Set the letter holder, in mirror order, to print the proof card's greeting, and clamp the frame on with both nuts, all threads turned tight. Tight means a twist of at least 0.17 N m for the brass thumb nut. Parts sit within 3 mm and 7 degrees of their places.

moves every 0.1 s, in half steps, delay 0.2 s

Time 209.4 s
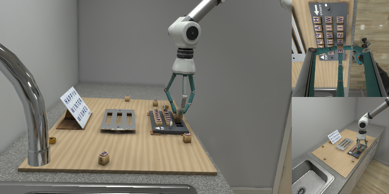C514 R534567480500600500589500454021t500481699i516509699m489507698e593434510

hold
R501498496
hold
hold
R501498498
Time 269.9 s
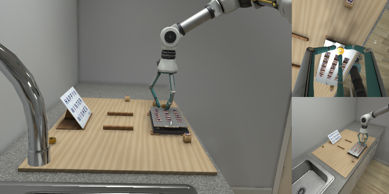C514 R522571513500600500600500508034t500476699i520512699m480511699e599451518

R502496497500358500500
R502496497500358500500e501524506
R501496498500358500500
R501498498500358500500
R501498498500358500500e504522505
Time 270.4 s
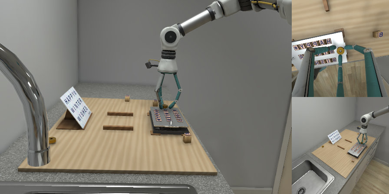C514 R522571513500600500546500589034t500476699i520512699m480511699e601454519

R502498497500358500500
R502496497500358500500
R504496498500358500500
R501496498502368501500t500505500i496498500m504498500e502518504
R501498498502386501500
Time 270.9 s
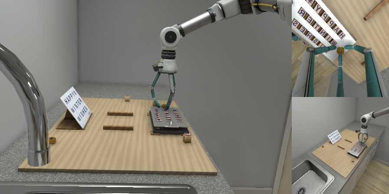C514 R522571513500600500449500586034t500477699i520512699m480511699e602457520

R501498498500416500500t500505500i496497500m504498500
R502500497500452500500t500505500i496497500m504498500
Rt500501500i498499500m502500500
R502500497500494500500t500506498i492495497m509496497
R501500498500512500500t500511496i485490494m516491494
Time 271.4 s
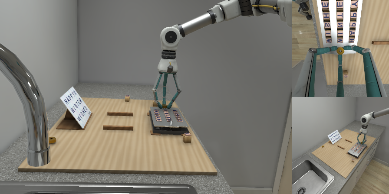C514 R522571513499600500411500546024t500482700i516510700m483509700e603458520

R501500498500540500500t500514495i482488492m520489492
R501498498500574500500e488504499
R502498497500606500500m518489493
R501498498500626500500i482489493
R501498498500636500500
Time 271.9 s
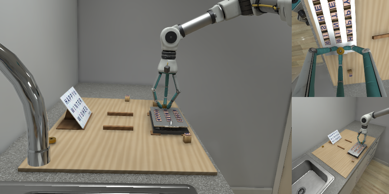C514 R522571513500600500425500566021t500484699i515509699m485509699e603458520

R501498498500640500500e485496497
R501498498500642500500
R501498498500642500500
R501498498500642500500e485496497
R501498498500642500500
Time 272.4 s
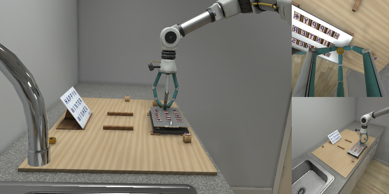C514 R522571513500600500513500599021t500483699i515509699m485509699e602456519

R502498497500642500500
R502498497500640500500e488494496
R501498498500640500500
R501498498500642500500
R501498498500642500500
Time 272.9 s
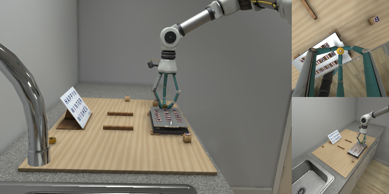C514 R522571513500600500591500542021t500483699i515509699m485509699e600453518

R501498498500642500500e486492495
R502498497500642500500
R502498497500642500500m517488493
R502498497500642500500
R502498497500642500500e485490494
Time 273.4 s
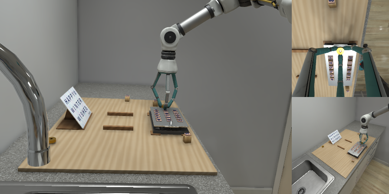C514 R522571513500600500578500437021t500483699i515509699m485508699e598449517

R502498497500640500500
R501498498500640500500
R503498500500642500500
R502498497500642500500e480488490
R502498497500642500500
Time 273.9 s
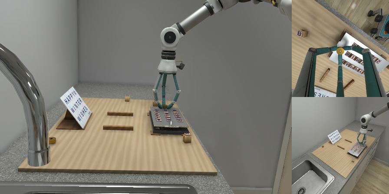C514 R522572513500600500489500401021t500483699i514509699m484508699e595444514

R504498498500642500500
R503498500500642500500
R501498498500632500500e477488488
R502498497500614500500
R502498497500584500500
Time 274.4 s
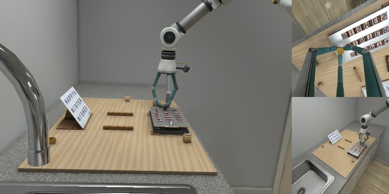C514 R522572513500600500410500456021t500483699i514509699m484508699e590439511

R504498498500548500500i484488493
hold
hold
R504498498500502500500
hold
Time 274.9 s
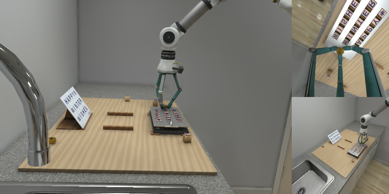C514 R522572513500600500400500492021t500483699i514509699m485508699e589437510

hold
Rt500510497i488491495m513491495
Rt500504499i496497499m504497499
Rt500499500i501500500m499500500
Ri501500500m499501500
Rt500498500i501500500m499501500
Rt500498500i502501500m499501500
Rt500496500i504502500m497502500
Ri504502500m496502500
Ri504501500
Ri503501500m497501500
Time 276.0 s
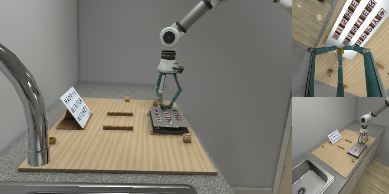C514 R522572513500600500400500493030t500478699i518511699m481511699e589437510

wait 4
R501496498
R501490498i500500501m500500501
R501482498
R501472498t500499500m501500500
R502464497
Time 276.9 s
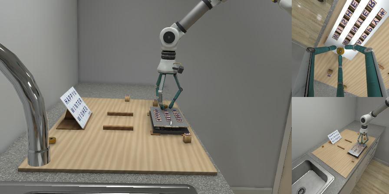C514 R522571513500600500400500493035t500477699i521512699m478512699e589437510

R502458497
R501458498t500499500
R501462498
R501472498
hold
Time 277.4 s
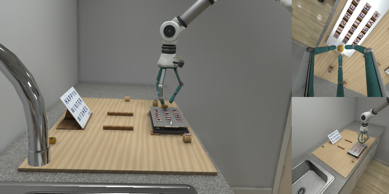C514 R522565513500600500400500492035t500476699i521512700m479512699e591433508

hold
hold
hold
R502496497 B500499505
B500496519
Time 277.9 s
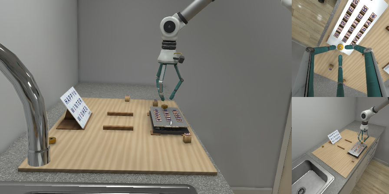C514 R522562513500600500400500492036t500476699i521512700m479512699e592431508

B501492537
R498500499 B501488549
R497502500500500500500 B501487552
B501489544
B501494528
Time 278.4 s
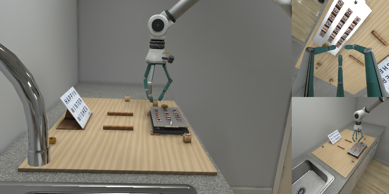C514 R506561501500600500402500481035t500476699i521512700m479512699e579431505

hold
hold
hold
hold
hold
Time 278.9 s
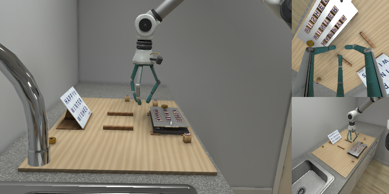C514 R498561493500600500403500475035t500476699i521512700m479512699e568430501

hold
hold
hold
hold
hold
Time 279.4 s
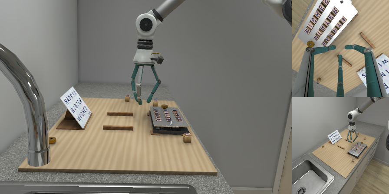C514 R497561493500600500403500475035t500476699i521512700m479512699e567431501

R496498492500492500500
R485500484500482500500
R466502468500464500500
R448504452500446500500
R428506433500424500500
R411508418500406500500
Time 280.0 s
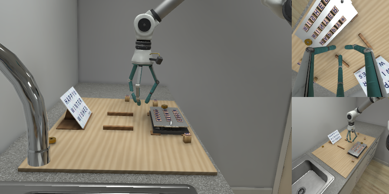C514 R495562491500600500406500466035t500476699i521512700m479512699e566433501

R399512407502394501500
R393512402502388501500e420628491
R391514399500386503500e419662488
R391512399499386502500
R394514404499388502500
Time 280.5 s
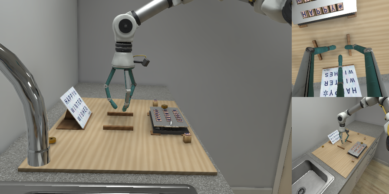C514 R477564475500600500446500416036t500476699i521512700m479512699e552449500

R399514412502392501500
R400514410502392501500
R397512403502390501500
R395508396502386501500
R396506395502386504500
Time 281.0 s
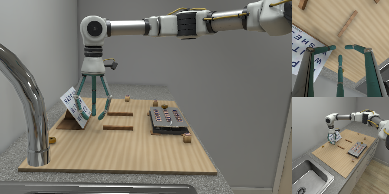C514 R452568454501600499531499405036t500476699i521512700m479512699e533495485

R405504406502398504500
R420502422502412504500
R441500445502434504500
R460498463502454504500
R479496482500474503500
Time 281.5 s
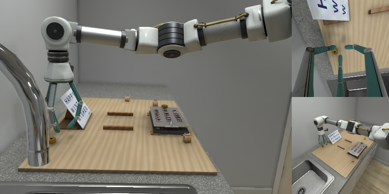C514 R432571435502600499586498449036t500476699i521512700m479512699e518498456

R493496493500488503500
hold
hold
hold
R506498502
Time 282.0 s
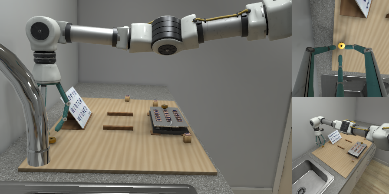C514 R427571431501600500593500464036t500476699i521512700m479512699e516497451

R508502506
R509508509
R510514510
R507520507
R506526505
